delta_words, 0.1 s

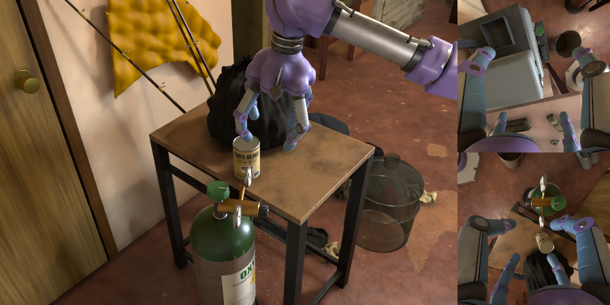R 64 514 744, -14 99 1, -53 -8 84, 101, tips 0 -61 178, 59 0 179, 0 59 179, -59 0 179. L -165 518 65, 0 100 0, 23 0 97, 195, tips 0 110 179, 110 0 179, 0 -110 179, -110 0 179. Camera 1410, -3 61 79, 100 5 0

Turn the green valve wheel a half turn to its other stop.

R left 26 down 15 near 10 tipnear 1 cw 14 open 3t500499500i503500500m500503500r497500500 L right 0 tipaway 0
